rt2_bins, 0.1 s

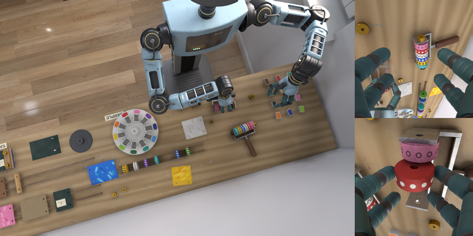R 389 52 62, 29 14 -95, -95 14 -27, 41, tips 19 -28 131, 19 29 131, -19 25 131, -19 -25 130. L 443 260 201, 33 -26 -91, 94 1 35, 54, tips 19 35 131, 19 -35 131, -19 -35 131, -19 35 131. Base. Camera 515 -253 1164, -12 4 -99, 27 96 0

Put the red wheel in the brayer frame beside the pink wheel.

0 128 126 125 128 128 128 197 128 128 128 128 128 128 128 128 128 128 128 128 128 128 128 128 128 128 131 128 128 128 128 128 128 128 128 128 128 128 128 128 128 128
